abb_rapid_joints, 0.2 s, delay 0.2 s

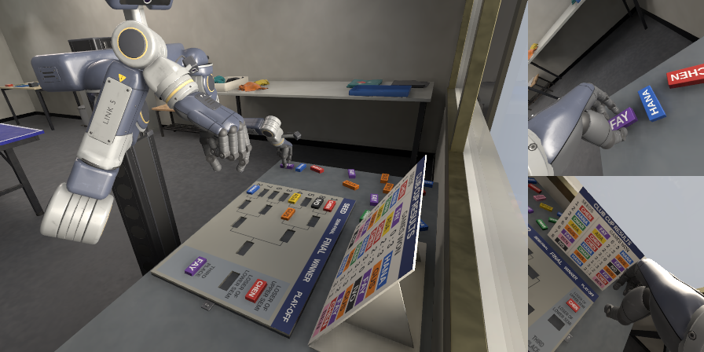R joints 71 71 -35 114 70 -114 21, 400 -350 335, 0 0 -100, 100 -1 0, 17, tips 15 24 124, 15 69 125, 7 43 74, -10 40 66, -22 39 60. L joints 91 39 -105 108 1 -100 95, 370 388 7, 0 0 -100, -20 -98 0, 16, tips 15 -25 124, 15 -69 125, 6 -43 74, -10 -41 66, -21 -39 59. Torso joints 557. Base. Camera 595 -801 546, -25 86 -44, 97 24 -7
T_ROB_R: MoveAbsJ [70.5,71.4,-35.1,114.2,70.3,-113.7,20.7], vmax, fine, tool0;
T_ROB_R: g_MoveTo 17.4;
T_ROB_R: Set_thumb [15.2,24.0,124.5];
T_ROB_R: Set_index [15.1,69.3,124.9];
T_ROB_R: Set_middle [6.7,43.4,73.9];
T_ROB_R: Set_ring [-9.9,40.2,65.8];
T_ROB_R: Set_little [-21.5,39.3,59.5];
T_ROB_L: MoveAbsJ [90.7,39.1,-104.7,107.9,0.8,-99.9,95.5], vmax, fine, tool0;
T_ROB_L: g_MoveTo 16.4;
T_ROB_L: Set_thumb [15.4,-24.9,124.3];
T_ROB_L: Set_index [15.3,-69.3,125.1];
T_ROB_L: Set_middle [6.3,-43.4,73.9];
T_ROB_L: Set_ring [-10.0,-40.5,65.8];
T_ROB_L: Set_little [-21.2,-39.0,59.4];
Set_torso [556.5];
Set_base [0.0,0.0,0.0];

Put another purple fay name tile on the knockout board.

T_ROB_R: g_MoveTo 17.3;
T_ROB_R: Set_thumb [15.4,24.6,124.0];
T_ROB_R: Set_index [15.7,68.5,124.9];
T_ROB_R: Set_middle [6.6,43.5,74.1];
T_ROB_R: Set_ring [-9.9,40.4,65.8];
T_ROB_R: Set_little [-21.4,39.5,59.2];
T_ROB_L: MoveAbsJ [90.9,39.0,-105.2,107.7,0.6,-99.5,95.7], vmax, fine, tool0;
T_ROB_L: g_MoveTo 9.6;
T_ROB_L: Set_thumb [15.5,-29.9,123.8];
T_ROB_L: Set_index [15.4,-64.4,125.2];
T_ROB_L: Set_middle [6.2,-43.1,74.3];
T_ROB_L: Set_ring [-10.0,-40.5,65.9];
T_ROB_L: Set_little [-21.4,-39.1,59.8];
